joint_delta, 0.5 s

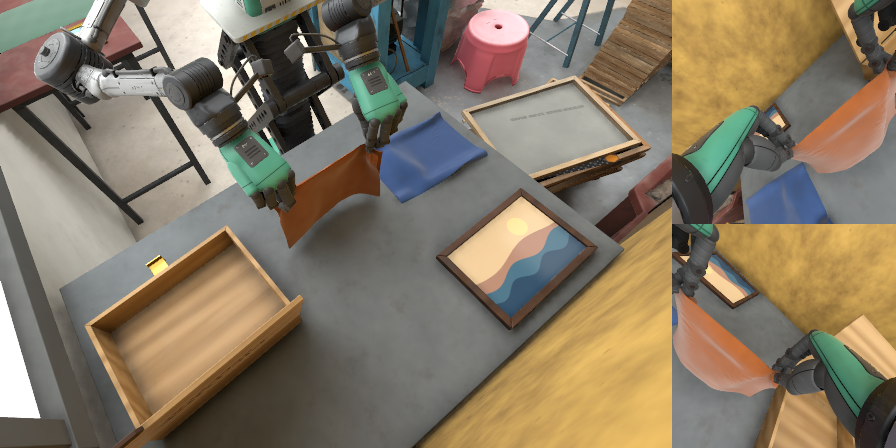R joints 40 62 -29 107 56 -67 22, 547 -307 1012, 9 1 -100, 98 15 9, 0, tips 15 37 125, 25 49 125, 6 51 126, -10 43 56, -22 42 51. L joints 74 6 -72 84 32 -82 61, 549 -113 1012, 9 -2 -100, -98 18 -10, 0, tips 14 -39 124, 24 -49 125, 6 -42 122, -10 -43 56, -22 -42 51. Torso joints 302. Base. Camera 894 -417 1537, -42 25 -87, 60 80 -6

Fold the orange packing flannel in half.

R625358447297453495406501t505542477i491480489m497479487r500500500l500500500 L529427525274514619400500t506462479i494520490m498513490r500500500l500500500 B500500500
